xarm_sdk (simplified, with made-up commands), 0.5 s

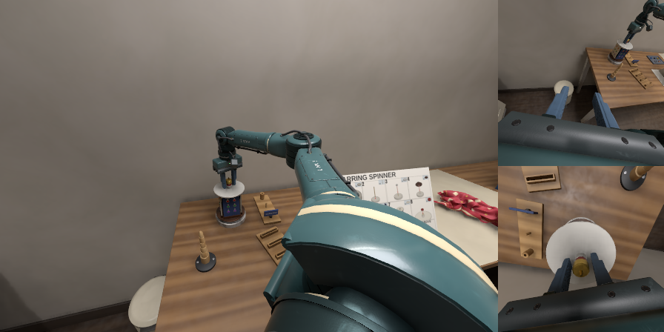R 498 -538 1046, 0 0 -100, 33 94 0, 36. L 468 144 1200, 40 -72 -56, -87 -49 1, 45. Base. Head -56 26. Camera 81 -76 1437, 50 -74 -45, -83 -56 0
right.set_servo_cartesian([498.2, -538.4, 1045.7, -180.0, 0.2, 160.5])
right.set_gripper_position(279)
left.set_servo_cartesian([468.5, 143.9, 1200.2, 179.0, -55.8, -59.6])
left.set_gripper_position(347)
base.move(0.0, 0.0, 0.0)
head.move(-55.8, 26.5)

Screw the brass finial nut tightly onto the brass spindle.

right.set_servo_cartesian([498.4, -538.0, 1045.3, -180.0, 0.2, 162.7])
right.set_gripper_position(225)
left.set_servo_cartesian([468.5, 143.8, 1200.3, 179.0, -55.8, -59.6])
base.move(-0.1, -0.1, 0.0)
